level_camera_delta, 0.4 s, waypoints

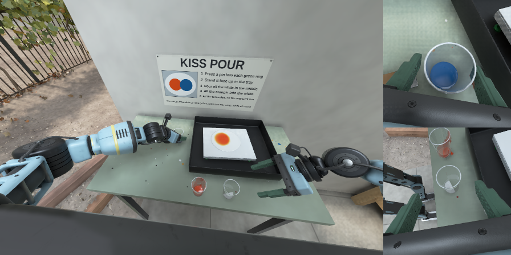R 224 424 185, -71 70 8, 10 -1 99, 82. L -73 533 490, 43 70 58, 81 0 -59, 76. Base. Head 6 44. Camera 580, 0 69 72, 100 0 0

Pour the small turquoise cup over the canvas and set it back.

R500500500 L500500500500500500497 B500500500 E501500
